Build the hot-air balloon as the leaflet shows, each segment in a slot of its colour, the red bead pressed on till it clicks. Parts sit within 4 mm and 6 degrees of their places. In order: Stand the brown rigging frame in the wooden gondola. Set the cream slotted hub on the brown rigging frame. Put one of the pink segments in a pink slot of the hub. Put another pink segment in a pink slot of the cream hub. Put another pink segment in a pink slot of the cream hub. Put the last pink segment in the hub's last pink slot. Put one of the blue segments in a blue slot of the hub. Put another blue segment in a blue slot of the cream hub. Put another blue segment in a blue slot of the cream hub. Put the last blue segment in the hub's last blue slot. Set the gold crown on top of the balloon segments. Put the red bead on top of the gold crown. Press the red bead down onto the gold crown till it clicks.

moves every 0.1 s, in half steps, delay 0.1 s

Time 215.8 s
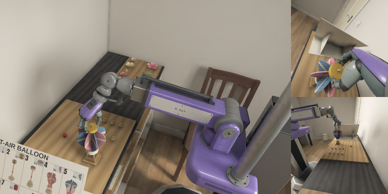C539 R468699428501600502428503430048t515514622i523576623m506576623r491529565l482531557e509651444

Rt500493500i500508500m500508500r500500503l500500502
Rt500491499i500511500m500511499r500501505l500499506
Rt500495500r500501506l500500506
Rt500499500l500501509
Rt500502500m500501500r500501503
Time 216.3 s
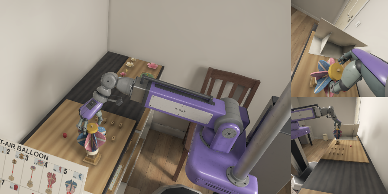C539 R467699428501600502428503430067t515505622i524588623m507588622r492529571l482530562e509651444

Rr499501503
Rr499501503
Rr499501503l500501502
Rr500501503l500501502
Rl500501502
R501496501
R503478500r500500501l501500501
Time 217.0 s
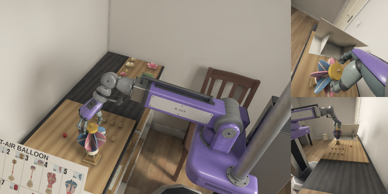C539 R467699428501600502428503430066t515507622i524588623m507588623r491531577l481532569e509651444

R499462504t500501500i500497500m500498500l501500501
R483478520t500504500i500494500m500495500
R462508538497502500500t500507500i500491500m500491500l500500501
R445540553497504500500t500510500i500490500m500489500
R438560560t500509500i500495500m500490500
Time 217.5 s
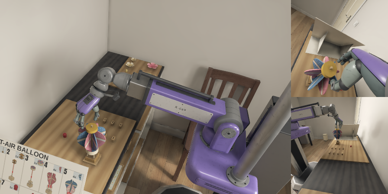C539 R462697433501600501428502431054t515512622i524581623m507581623r491531578l482532570e505648448

R435572560t500507500i500495500m500496500
R435576554501502501500t500505500i500496500m500497500
R438580549t500497500i500497500r500500499l501500500
R440580544500502503500t500495500i500499500m500499500
R438582543t500498500i500499500
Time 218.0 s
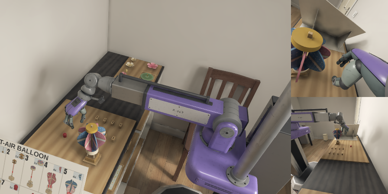C539 R445717447502600501427502432040t515519622i523574623m506573623r491531578l482532570e488664460

R437584542t500504500
R438582543500502500500
R441574543t500502500i500499500m500499500
R454558536500504503500t500505499i500497500m500496500r500499498l500500499
R469538526t500501500i501500500m500501500r499500500l500501501
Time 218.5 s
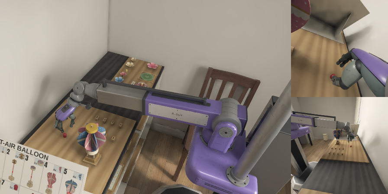C539 R428738458502600500426501433037t515520622i523572623m506573623r492531578l482532570e471682471

R486516514t500501500i500501500m500501500
R496504504r500500501
hold
hold
Rr500500499
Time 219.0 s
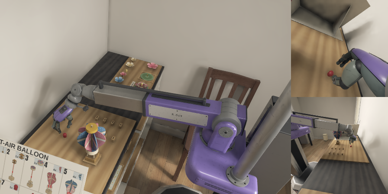C539 R425742460500600501425501434036t515522622i523573623m506573623r491531579l482533571e467688473

hold
R504504501t500503500i500497500m500497500
R504518501t500504500i500498500m500498500r500500499l501500500
R506532500t500501500i500499500m500499500
R504538501t500501500i500499500
R503536500t500505499i500497500m500497500r500499498l500500499
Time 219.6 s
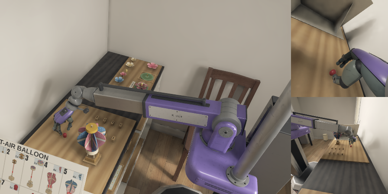C539 R426747460500600501425501434031t515525622i523571623m506571623r491532578l482532570e467691473

R503530500t500501500i500499500m500499500r500500499l500500501
R503520500t500503500i500498500m500499500l500500501
Rt500498501i500501500
hold
hold
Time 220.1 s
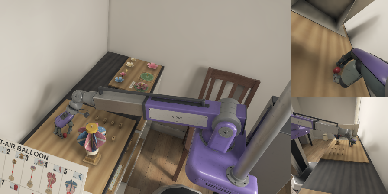C539 R426753460500600501425501434029t515526622i523570623m506570623r491532578l481532570e467697473

Rt500499500
Rt500502500i500498500m500499500
Rt500506500i500495500m500496500
hold
Rt500505500i500495500m500495500
Rt500505499i500495499m500495500
Rt500505500i500495499
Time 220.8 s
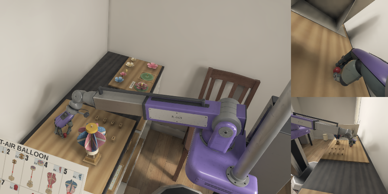C539 R426753460500600501425501434018t515532622i523564623m506565623r491532578l481532570e467697473

Rt500500499i500495499m500495500
Rt500503498i499500500m500499499l501500500
Rt501508497i499499500m500497499r500499497l501500498
Rt502514496i499497500m500496498r500499496l502499496
R503496500t501512496i500495499r500499496
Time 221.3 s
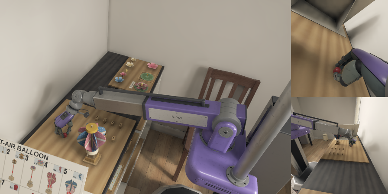C539 R426753460500600501425501434015t515533621i523563623m507563623r491531577l482532569e467697473

R503484500i500494499m499494498r500499496l502499496
R500470500i499493498m499493497r500499496l502499496
R501456501499500499500r500499496
R503452500t501510497r500499496l501499496
R503456500
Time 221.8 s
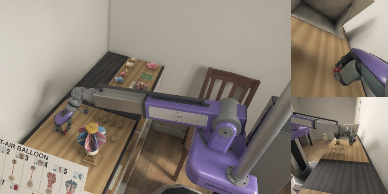C539 R426747460501600500425501434013t515534621i524562623m506562622r492530572l484530563e467693473

R503468500i499494499m500495498r500499496l500500497
R501480501r500499496
hold
Rr500500496l501501498
hold
R504494499
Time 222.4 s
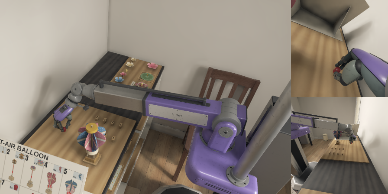C539 R426741460501600500425501434013t515534622i524561623m506562622r492528567l483530558e467687473

R515478490499500501500t500511496i499495499r500500497
R530458481499498504500
R545436471
R553418463499498501500
R559406457499498499500
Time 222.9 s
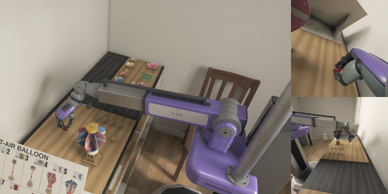C539 R431734457499600500425499433013t515534622i523561623m506562622r492529565l483531557e473680470

R556406457499498499500
R556406454
R556408454499498501500
R560408453
R565414454500498500500
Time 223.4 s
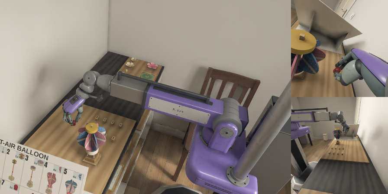C539 R445710445499600499426498432013t515534622i523561623m506562622r492529565l483531557e488660460

R570420451499496499500
R575426450
R573440454
R568456460497498500500
R544488476
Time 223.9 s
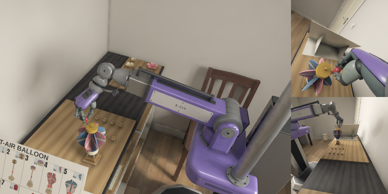C539 R463690432498600499428498431013t515534622i523561623m506562622r492529565l483531557e506644449

R518514490
R503518500
hold
hold
hold
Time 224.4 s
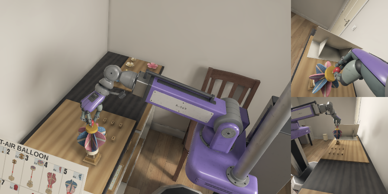C539 R468690429499600498428497431013t515534622i523561623m506562622r492529565l483531557e511645447

R504500501
R504504501
R504506501
R501506501
R501506501t502511497i499494499m500496499
R501506501
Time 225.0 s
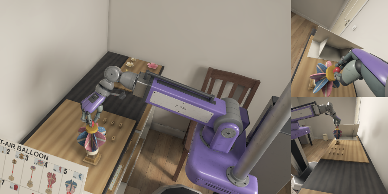C539 R469692429499600498428497431013t515534622i523561623m506562622r492529565l483531557e511646447

R503504500
hold
hold
hold
R501502501
R501504501t501508497i499496499m500496499
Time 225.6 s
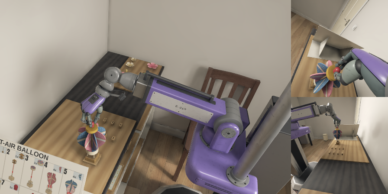C539 R469693428498600498428497431013t515534622i524561623m506562623r492529565l483531557e511647446

R501504501t500503499i500499500m500499500r500500499
Rt500499500i500501500m500501500r500500499l500500499
Rr499500500l499500500
Rt500499500i500501500m500501500r499500500l500500501
Ri500501500m500501500r500500501l500500501
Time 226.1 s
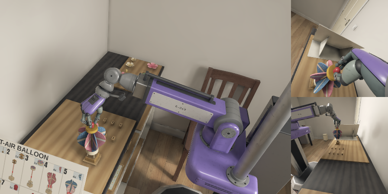C539 R469694428498600498428497431016t514532622i524563623m506563623r492528565l483531557e511648446

Rt500497500i500503500m500504500r501500500l501500500
Rt500496500i500504500m500505500
Rm500503500r500500501l501500502
Rr499501505l500501505
R503496503m500499500r499501506l500499507
R503488503t501500500l499501509
